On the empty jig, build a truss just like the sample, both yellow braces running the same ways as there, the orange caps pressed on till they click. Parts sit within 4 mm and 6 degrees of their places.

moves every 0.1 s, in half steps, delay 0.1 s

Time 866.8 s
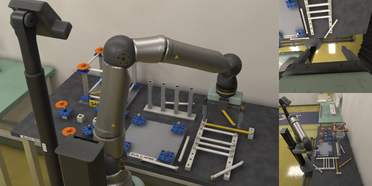C532 R570685489500600500594500465110e485603468

hold
B500495500
B500484500
B500474500
B500473500
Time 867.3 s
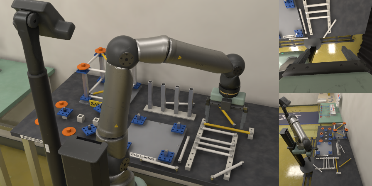C532 R574685487500600500594500465110e488603467

B500484500
hold
hold
hold
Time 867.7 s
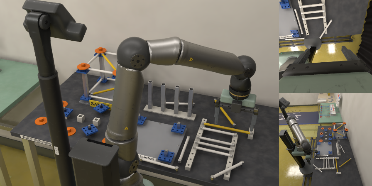C532 R580685485500600500594500465110e495603465

hold
hold
R494506507
R486516517500500500460
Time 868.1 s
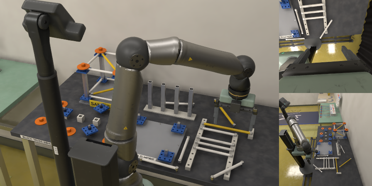C532 R580685485500600500594500465110e495603465

R474528531500500500460
R463540545500500500460
R453548558500498500460
R448554562500498500460
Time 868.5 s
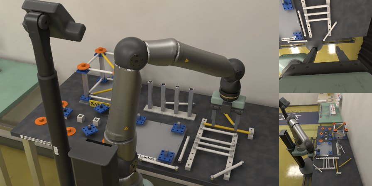C532 R573692493500600500594500465055e493603464

R447558564500500500478
R446558565
R446558565
R448558562
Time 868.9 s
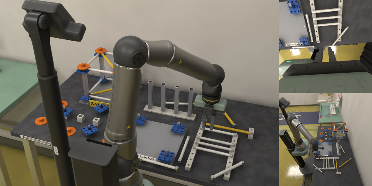C532 R561705508500600499594500465018e492603467

R450562561502498499500
R451566558
R454570555
R460574548
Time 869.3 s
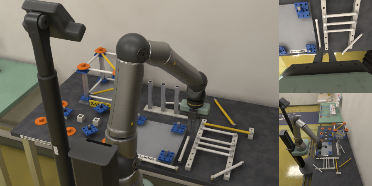C532 R550719521500600500594500466018e494605475

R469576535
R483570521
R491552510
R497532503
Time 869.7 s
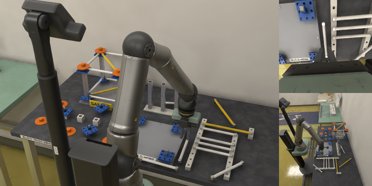C532 R544736528500600500594500466018e498609488

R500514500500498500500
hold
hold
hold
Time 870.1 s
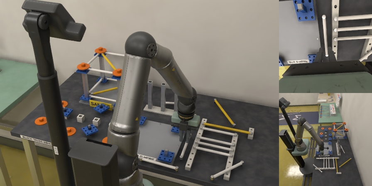C532 R544738528500600500594500467018e500610491

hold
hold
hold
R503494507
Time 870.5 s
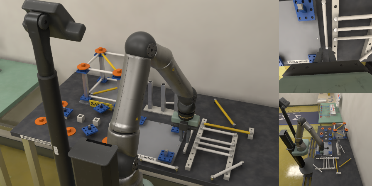C532 R544738528500600500594500467018e500610491

R509486520500502500506
R518476536
R522472545
R519492540501500502500
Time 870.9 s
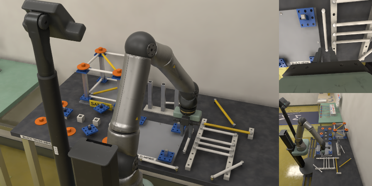C532 R547734534500600500594500466024e500611492

R515516530
R510526518500502500500
R502524504
R497514499
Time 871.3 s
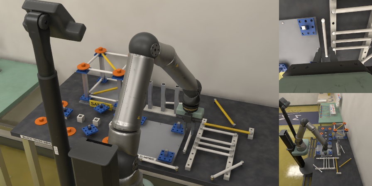C532 R550737539500600500594500465024e502614497

R500504500
hold
R500500500
hold
R502504504
R503510507
R505514511
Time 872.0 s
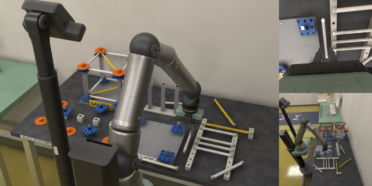C532 R550739540500600500594500465024e503614499

R505518511502498499500
R505522511
R504526509
R501532506
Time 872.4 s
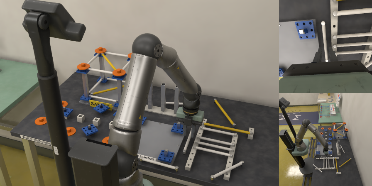C532 R551743542500600501594500466024e505617502

R499532503
R500528500
R502524499
R499518498
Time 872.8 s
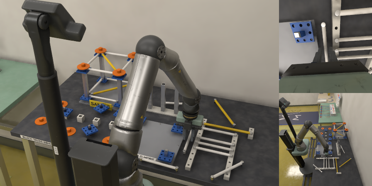C532 R551750543500600501594500466024e508620506

R500512500
R500508500
hold
R500502500
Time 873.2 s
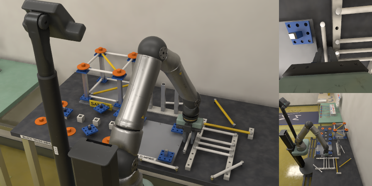C532 R551753543500600501594500466024e509621508

R500502500500500500476
hold
hold
hold
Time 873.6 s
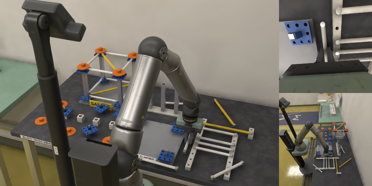C532 R551753543500600501594500466011e510622508

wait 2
R500488500
R498474501
R495450502
R486432504
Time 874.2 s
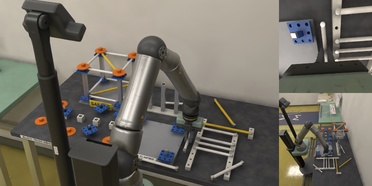C532 R551750543500600501594500466011e508620506

R466426506
R442430512
R422448517
R410468518
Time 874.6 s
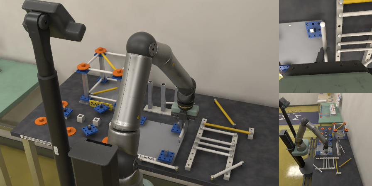C532 R543735544500600501594500466011e499613497

R404484520
R402496521e458492490
R402504521
R400508522500502500500
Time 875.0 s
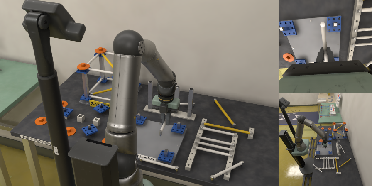C532 R522730549500600501594500466011e489609492

R402510521
R402514521501500502500
R407518521
R414524518
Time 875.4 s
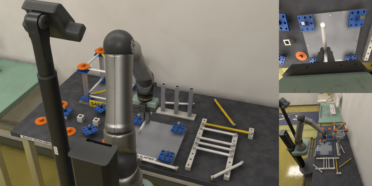C532 R500733553501600501594500465011e482609493

R440534513
R466540508
R486536504
R496526500
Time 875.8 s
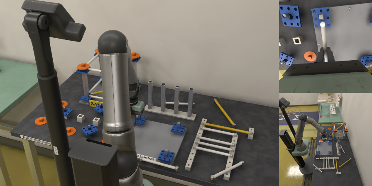C532 R487740556500600501594500465011e477612499

R502514499
R502504499
hold
hold
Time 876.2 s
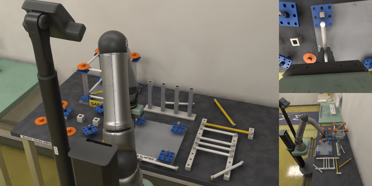C532 R486744556500600501594500465011e477613501

R501500502
R501504502
R501508502499502498500
R500510500
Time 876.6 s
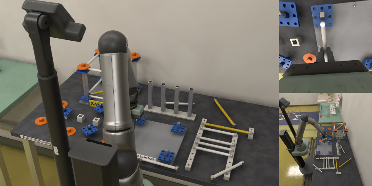C532 R486744557500600501594500465011e477613502

R500510500500500500500
R500510500
R500510500
R500512500
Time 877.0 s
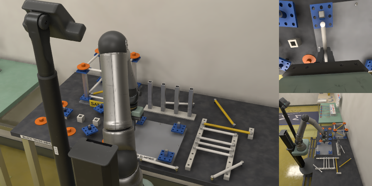C532 R486747557500600501594500465011e477614504

R500512500
R500510500
R500508500
hold
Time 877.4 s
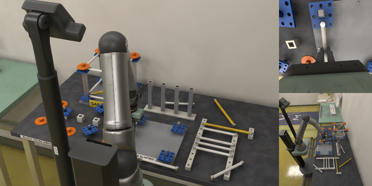C532 R486749557500600501594500465011e477615506

hold
R500500500
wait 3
R500500500500500500514
R500500500500500500513
hold
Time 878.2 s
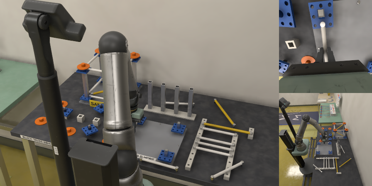C532 R486749557500600501594500465025e477616506

hold
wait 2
R500490500
R500478500
R508466494
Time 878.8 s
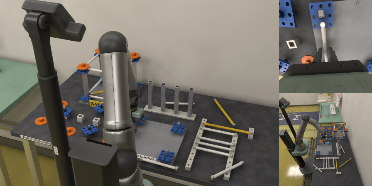C532 R486747557500600501594500465024e477615505

R520462485500502500500
R542466466500508500500
R563474450501512502500
R577480442501514502500
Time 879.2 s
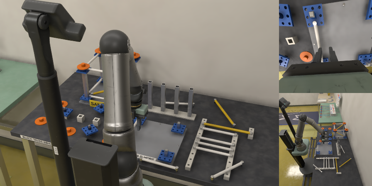C532 R493740551500600501592500461024e479611497

R582484438500516500500
R582486438500518500500
R582486438501520502500
R584488437501520502500
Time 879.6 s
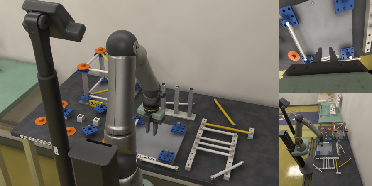C532 R511736538499600502586502450024e486607487

R584490437503520501500
R584492437501522502500
R584492437500524500500
R584492437500522500500
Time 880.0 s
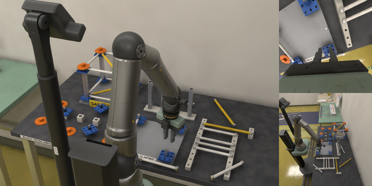C532 R530734523498600504577504436024e491605480

R583492435501522502500
R584492437501522502500
R584494437501520502500
R586496436500520500500
